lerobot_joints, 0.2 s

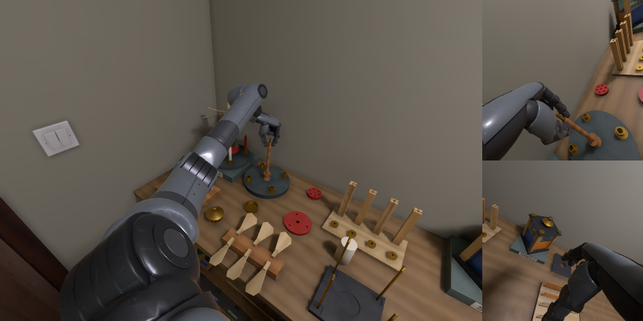R joints 64 93 -49 109 -98 67 -142, 550 -256 1149, 0 0 -100, 100 0 0, 96, tips 17 -13 122, 29 106 123, 6 107 125, -18 107 121. L joints 37 56 10 56 65 -79 -37, 623 595 1028, 4 -3 -100, -96 29 -5, 3, tips 17 -32 124, 24 -58 125, 6 -45 64, -14 -43 56. Torso joints 700. Base. Head 54 36. Camera 102 71 1471, 48 65 -59, 81 -59 0
{"right_j1.pos": 64.3, "right_j2.pos": 92.9, "right_j3.pos": -49.1, "right_j4.pos": 109.4, "right_j5.pos": -97.6, "right_j6.pos": 67.3, "right_j7.pos": -142.4, "right_grip.pos": 100, "right_thumb_x.pos": 16.8, "right_thumb_y.pos": -12.7, "right_thumb_z.pos": 121.9, "right_index_x.pos": 29.1, "right_index_y.pos": 106.0, "right_index_z.pos": 123.5, "right_middle_x.pos": 5.6, "right_middle_y.pos": 107.0, "right_middle_z.pos": 124.6, "right_ring_x.pos": -18.0, "right_ring_y.pos": 106.8, "right_ring_z.pos": 121.1, "left_j1.pos": 36.6, "left_j2.pos": 55.8, "left_j3.pos": 9.6, "left_j4.pos": 56.4, "left_j5.pos": 65.3, "left_j6.pos": -78.8, "left_j7.pos": -37.5, "left_grip.pos": 3, "left_thumb_x.pos": 16.9, "left_thumb_y.pos": -31.9, "left_thumb_z.pos": 123.6, "left_index_x.pos": 24.5, "left_index_y.pos": -58.2, "left_index_z.pos": 125.4, "left_middle_x.pos": 5.6, "left_middle_y.pos": -44.7, "left_middle_z.pos": 63.5, "left_ring_x.pos": -13.6, "left_ring_y.pos": -42.9, "left_ring_z.pos": 56.0, "t1.pos": 700.4, "forward.pos": 0.0, "left.pos": 0.0, "turn_left.pos": 0.0, "pan.pos": 53.9, "tilt.pos": 36.0}

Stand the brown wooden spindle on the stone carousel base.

{"right_j1.pos": 64.3, "right_j2.pos": 93.0, "right_j3.pos": -49.1, "right_j4.pos": 109.4, "right_j5.pos": -97.6, "right_j6.pos": 67.3, "right_j7.pos": -142.5, "right_grip.pos": 100, "right_thumb_x.pos": 16.8, "right_thumb_y.pos": -12.7, "right_thumb_z.pos": 121.9, "right_index_x.pos": 29.1, "right_index_y.pos": 105.9, "right_index_z.pos": 123.5, "right_middle_x.pos": 5.6, "right_middle_y.pos": 107.0, "right_middle_z.pos": 124.6, "right_ring_x.pos": -18.0, "right_ring_y.pos": 106.8, "right_ring_z.pos": 121.1, "left_j1.pos": 37.4, "left_j2.pos": 56.8, "left_j3.pos": 9.9, "left_j4.pos": 57.6, "left_j5.pos": 65.6, "left_j6.pos": -80.7, "left_j7.pos": -36.5, "left_grip.pos": 10, "left_thumb_x.pos": 17.9, "left_thumb_y.pos": -25.9, "left_thumb_z.pos": 123.6, "left_index_x.pos": 25.5, "left_index_y.pos": -65.2, "left_index_z.pos": 125.4, "left_middle_x.pos": 5.6, "left_middle_y.pos": -44.7, "left_middle_z.pos": 65.5, "left_ring_x.pos": -13.6, "left_ring_y.pos": -41.9, "left_ring_z.pos": 58.0, "t1.pos": 700.4, "forward.pos": 0.0, "left.pos": 0.0, "turn_left.pos": 0.0, "pan.pos": 53.8, "tilt.pos": 36.0}
